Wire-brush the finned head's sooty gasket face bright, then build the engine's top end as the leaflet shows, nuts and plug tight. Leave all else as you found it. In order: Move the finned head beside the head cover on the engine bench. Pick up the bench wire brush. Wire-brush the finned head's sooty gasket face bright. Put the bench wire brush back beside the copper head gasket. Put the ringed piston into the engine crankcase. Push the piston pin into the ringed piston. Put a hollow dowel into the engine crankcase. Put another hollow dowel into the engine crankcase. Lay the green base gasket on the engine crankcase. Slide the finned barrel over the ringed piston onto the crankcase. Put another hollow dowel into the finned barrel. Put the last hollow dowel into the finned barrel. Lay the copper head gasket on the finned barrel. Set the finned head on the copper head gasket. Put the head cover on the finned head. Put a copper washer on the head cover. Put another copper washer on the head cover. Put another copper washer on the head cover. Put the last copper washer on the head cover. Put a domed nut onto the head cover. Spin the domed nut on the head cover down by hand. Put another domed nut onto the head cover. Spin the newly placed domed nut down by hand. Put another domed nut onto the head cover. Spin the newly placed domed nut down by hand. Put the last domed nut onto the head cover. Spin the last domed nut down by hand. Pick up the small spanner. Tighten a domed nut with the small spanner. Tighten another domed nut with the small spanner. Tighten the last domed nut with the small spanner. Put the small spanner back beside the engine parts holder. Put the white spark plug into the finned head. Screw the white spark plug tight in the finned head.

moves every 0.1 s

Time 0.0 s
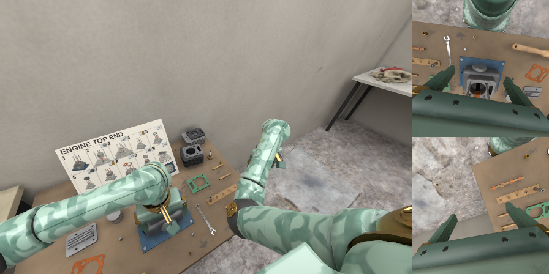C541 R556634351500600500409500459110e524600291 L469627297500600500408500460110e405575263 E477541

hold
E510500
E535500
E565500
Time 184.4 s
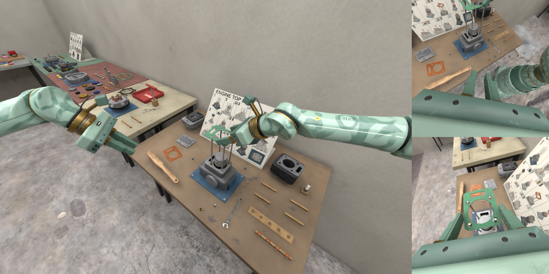C541 R516590356442565549564500577079e608541291 L444583333566575507509500400019e371540267 E500541

hold
R500500499
hold
hold
R500508500
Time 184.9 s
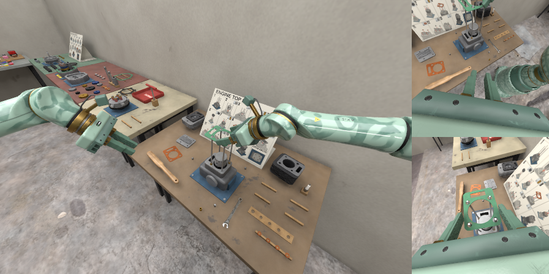C541 R516590356442565549564500577079e608542291 L444583333566575507509500400019e371540267 E500541

R500517500
R500526499
R500530500
R500533500e496516501
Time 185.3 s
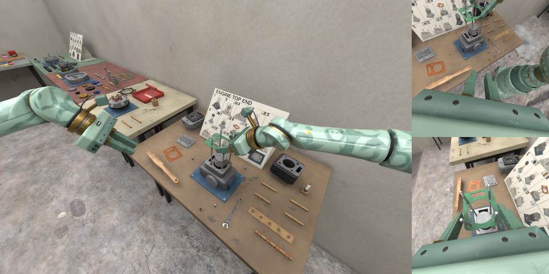C541 R516600356442565549564500577079e607547291 L444583333566575507509500400019e371540267 E500541

R500533500
R501534500
R501533499
R500529499
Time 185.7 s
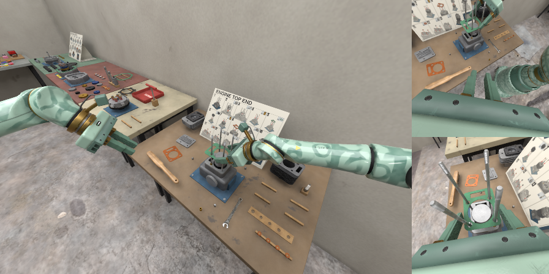C541 R516614356442565549564500577079e605555291 L444583333566575507509501400019e371540267 E500541

R500525499
R500520500
R500515500
R500510500
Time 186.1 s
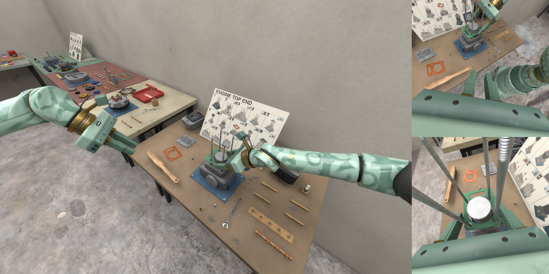C541 R516624355442565549564500577079e603561291 L444583333566575507509500400019e371540267 E500541

R500507499
R500504500
R501503500
hold
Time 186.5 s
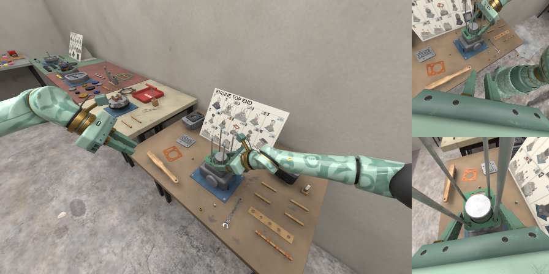C541 R516626356442565549564499577079e603563290 L444583333566575507509500400019e371540267 E500541

hold
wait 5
R500501499
R499503498
R499504498
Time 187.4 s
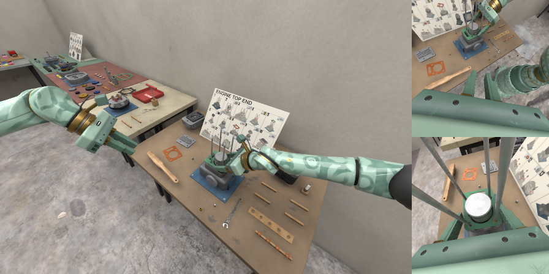C541 R515627355442565549564500577079e603563290 L444583333566575507509500400019e371540267 E500541

R500503499
R500503500
R500503500
R500503499
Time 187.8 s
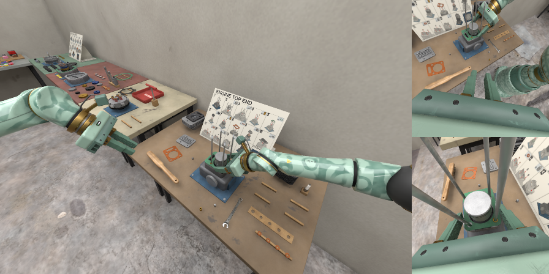C541 R516628355442565549564499577079e602564290 L444583333566575507509500400019e371540267 E500541

R500502499
R500503499
R500503500e498498502
R500503500
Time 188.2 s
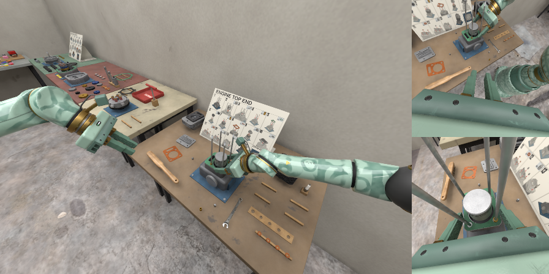C541 R516630355442565549564499577079e602565290 L444583333566575507509501400019e371540267 E500541

R500503500
R500500500
hold
hold
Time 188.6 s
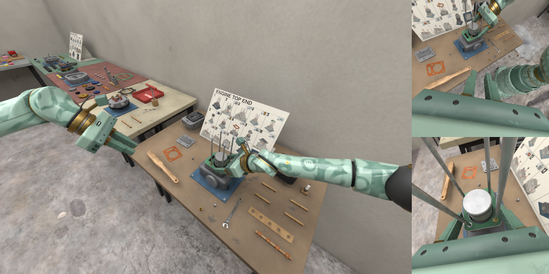C541 R516630355442565549564499577079e602564290 L444583333566575507509500400019e371540267 E500541

hold
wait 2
R500499499500500499513 L500493500
L500486499
R500498500500500500500 L500483499
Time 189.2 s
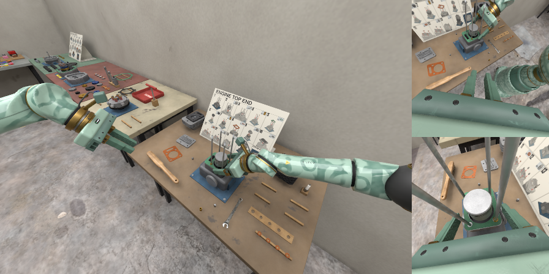C541 R516630355443566549564499577092e602564290 L444581333566575507509500400019e371539267 E500541

R501498499 L500484499
R505494496 L500488500
R509489492 L501494500
R515485487
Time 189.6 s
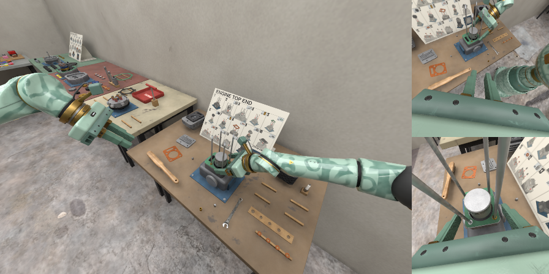C541 R518627354442566549564499577092e604563289 L444576333566575507509500400019e371538267 E500541

R519484483 L500499499
R521484481 L500499499
R522482482500500500485
R526472483
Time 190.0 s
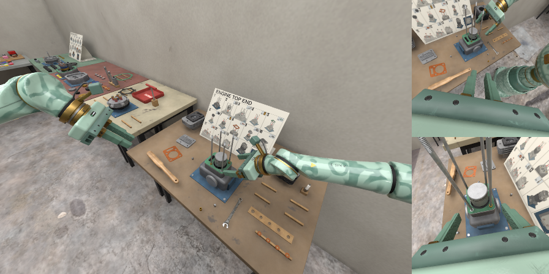C541 R525621347442565549564499577092e614558282 L444576333566575507509500400019e371538267 E500541

R531461484500500500479
R534455486e528463474
R536453489
R537452491
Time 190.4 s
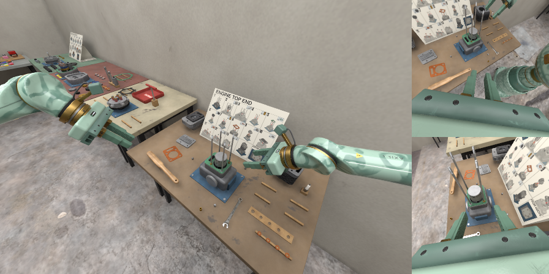C541 R540602341443565550565499576060e626545271 L444576333566574507509500400019e371538267 E500541

R535453491
R530460491
R522469493
R514481497
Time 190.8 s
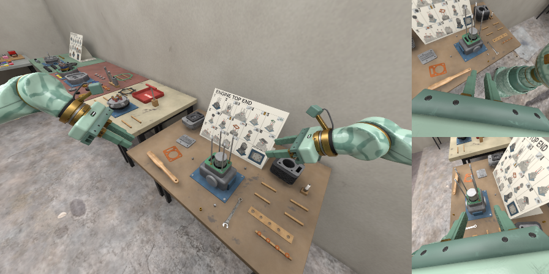C541 R553586338442565549564499577060e633538258 L444576333566575507509500400019e371538267 E500541

R507490499
R503496500
hold
hold
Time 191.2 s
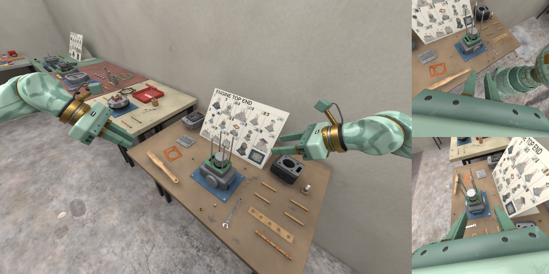C541 R555583338442565549564499577060e633538257 L444576333566575507509500400019e371538267 E500541

hold
B500500498
B501501493
B501502486
B502502478
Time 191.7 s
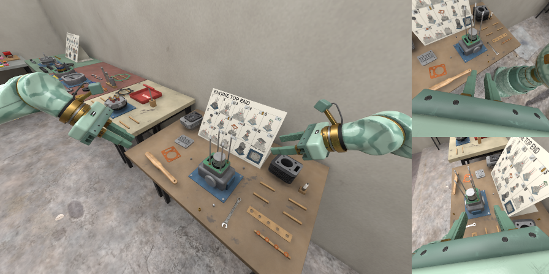C541 R555583338442565549564499577060e633537256 L444576333566575507509501400019e371538268 E500541

B503503470
B504504462
B504505456
B505506449
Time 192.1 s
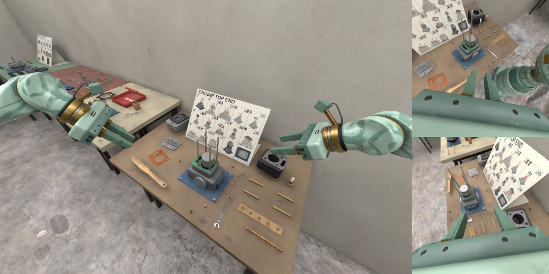C541 R555583338442565549564499577060e633537256 L444576333566575507509500400019e371538267 E500541

B506506443
B506506436
B506507432
B507508427
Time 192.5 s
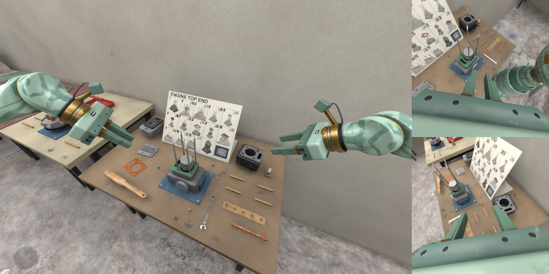C541 R555583338442565549564499577060e633537256 L444576333566575506509500400019e371538267 E500541

B508508423
B508508420
B508509417
B508509416
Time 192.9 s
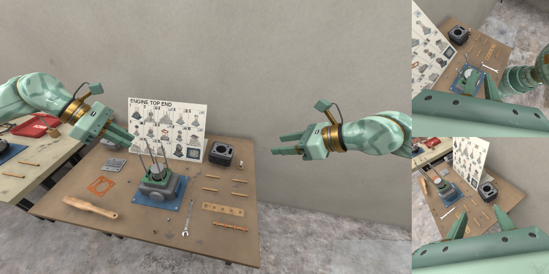C541 R555583338442565549564499577060e634537253 L444576333566575506509500400019e372538271 E500541

B509509414
B509509414
B509509414
B508508415
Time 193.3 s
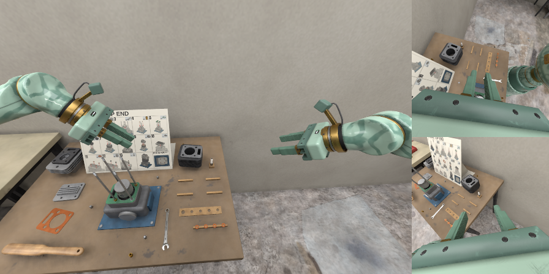C541 R555583338442565549564499577060e633537256 L444576333566575506509500400019e371538267 E500541

B508508417
B508508419
B508509422
B507508425
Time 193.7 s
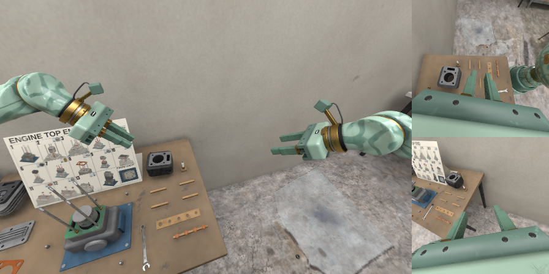C541 R555583338442565549564499577060e633537256 L444576333566575506509500400019e371538267 E500541

B507507430
B507507435
B506506441
B505505447
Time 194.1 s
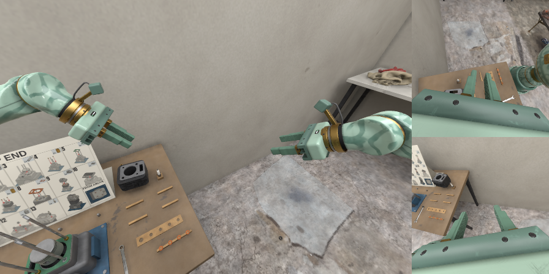C541 R555583338442565549564499577060e633538257 L444576333566575506509500400019e370538267 E500541

B504505453
B504505460
B503504467
B502503475
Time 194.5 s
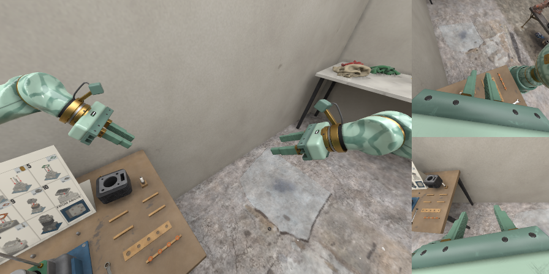C541 R555583338442565549564499577060e633538257 L444576333566575506509500400019e371538267 E500541

B502502482
B501501490
hold
hold
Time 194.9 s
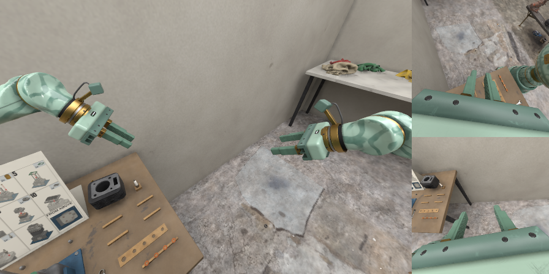C541 R555583338442565549564499577060e633537256 L444576333566575506509500400019e371538267 E500541

hold
hold
hold
B501499500
B506494501
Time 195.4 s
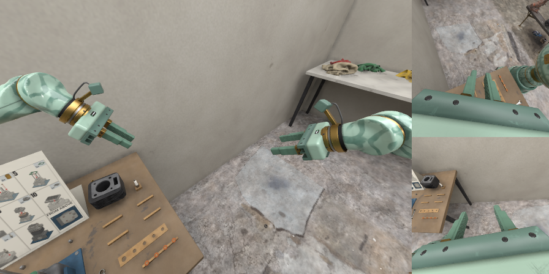C541 R555583338442565549564499577060e633538257 L444576333566575507509500400019e371538267 E500541

B512488503
B518482504
B521478504
B522477505
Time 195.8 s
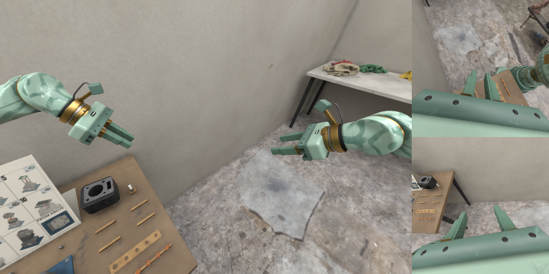C541 R555583338442565549564499577060e633537256 L444576333566575507509500400019e371538267 E500541

B520479505
B516483504
B511488502
hold
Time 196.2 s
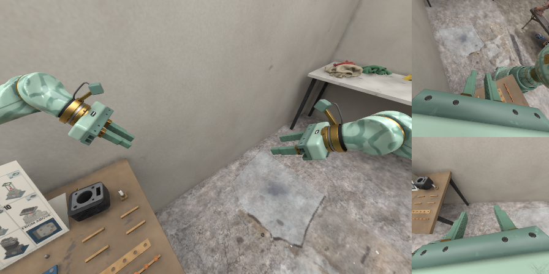C542 R554584338442565549564499577060e633537256 L444576333566575506509500400019e370538267 E500541

hold
hold
hold
hold
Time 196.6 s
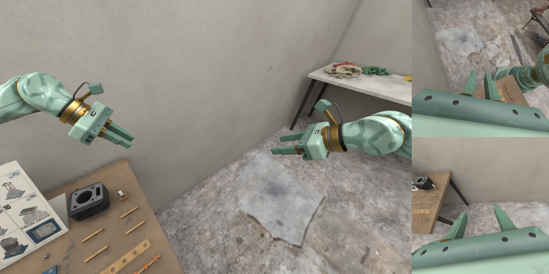C541 R555583338442565549564499577060e634538257 L444576333566575507509501400019e371538267 E500541

hold
hold
hold
R500496499 L500496499
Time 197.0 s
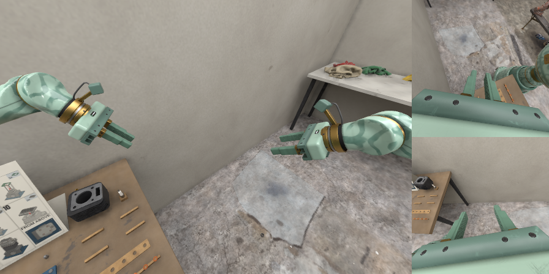C541 R555583338442565549564499577060e633538257 L444576333566575507509501400019e371538267 E500541

R500488499e500503497 L500488499e501502499
R500479499e499502496 L500479499e503499499
R500475499e498496496 L500475499e504493499
R500476499e498493497 L500477499e504490500
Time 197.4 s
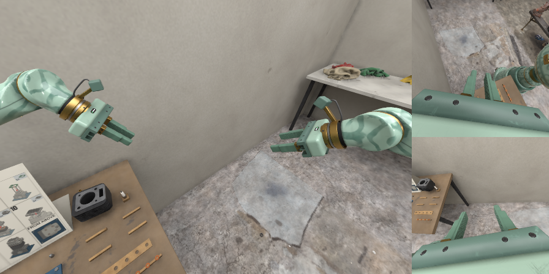C541 R554582340442565549564499577060e633544258 L444575335566574507509501400019e372543269 E500541

R500481501e497495498 L500481500e504491500
R500489501e497500498 L501489501e504495500
Re498505499 Le503500500
hold
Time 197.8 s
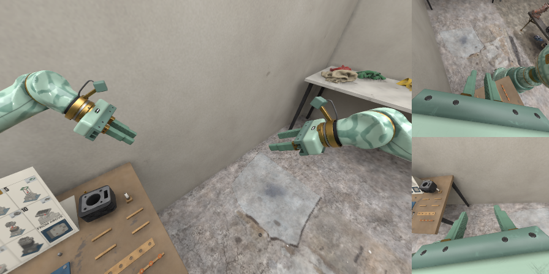C541 R555584342442565549564499577060e632550259 L444576338566574507509501400019e373548271 E500541

hold
hold
R500499500
L500499500498497498500
